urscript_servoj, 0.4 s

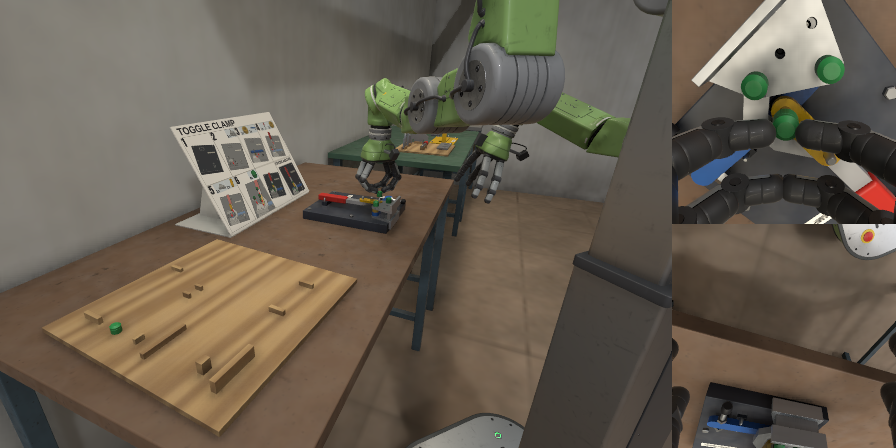R joints -5 -50 65 93 156 122 -8, 371 -98 111, 15 31 -94, -91 42 0, 126, tips 18 -74 147, 18 74 147, -18 74 147, -18 -74 147. L joints -11 -12 77 31 39 -118 -42, 513 114 81, 0 0 -100, 5 100 0, 10, tips 19 13 131, 18 -13 131, -18 -6 130, -18 6 130. Torso joints 796. Base. Camera -330 617 391, 84 -38 -39, -40 -91 1
servoj([-0.0856, -0.8640, 1.1407, 1.6303, 2.7173, 2.1236, -0.1403]) # right
rq_move(0) # right
set_thumb([0.018, -0.074, 0.147]) # right
set_index([0.018, 0.074, 0.147]) # right
set_middle([-0.018, 0.074, 0.147]) # right
set_ring([-0.018, -0.074, 0.147]) # right
servoj([-0.1912, -0.2126, 1.3426, 0.5400, 0.6873, -2.0510, -0.7362]) # left
rq_move(235) # left
set_thumb([0.019, 0.013, 0.131]) # left
set_index([0.018, -0.013, 0.131]) # left
set_middle([-0.018, -0.006, 0.130]) # left
set_ring([-0.018, 0.006, 0.130]) # left
set_torso([0.796])
set_base([0.000, 0.000, 0.0000])

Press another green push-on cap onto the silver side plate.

servoj([-0.1893, -0.2158, 1.3394, 0.5437, 0.6847, -2.0447, -0.7412]) # left
rq_move(255) # left
set_thumb([0.019, 0.009, 0.128]) # left
set_index([0.018, -0.005, 0.127]) # left
set_middle([-0.018, 0.001, 0.127]) # left
set_ring([-0.018, -0.001, 0.127]) # left
